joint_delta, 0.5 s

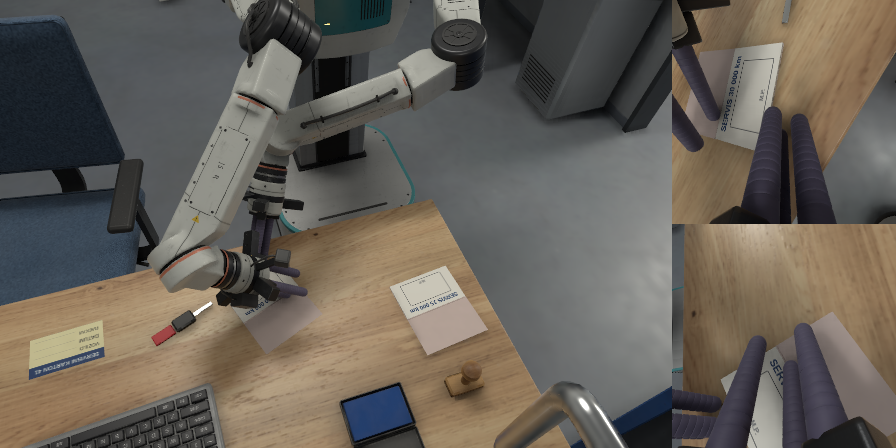R joints 105 -5 -46 66 -137 116 146, 691 -304 30, -4 67 -74, 83 43 34, 34. L joints 84 -15 78 74 25 69 34, 597 -358 18, 59 -38 -72, -71 -66 -24, 13. Torso joints 586. Camera 1147 -361 832, -57 18 -80, 30 96 0

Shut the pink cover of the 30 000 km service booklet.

R495503501492495504504501 L504504504494509497490501
